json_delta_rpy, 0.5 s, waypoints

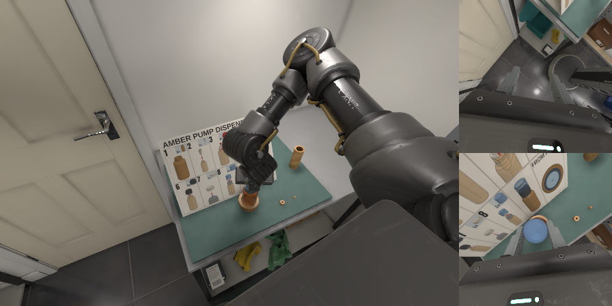R 437 -298 162, 37 -23 -90, -52 -86 1, 44. L 456 327 316, 19 -42 -89, -92 -40 0, 62. Base. Head -29 47. Camera 120 -38 737, 60 -33 -73, -48 -88 0

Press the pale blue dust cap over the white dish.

{"right": {"position": {"x": 0.2, "y": 0.2, "z": -10.2}, "rotation": {"roll": 0.2, "pitch": 0.4, "yaw": 0.0}, "grip": 0.34}, "left": {"position": {"x": 0.2, "y": -0.2, "z": 0.0}}}
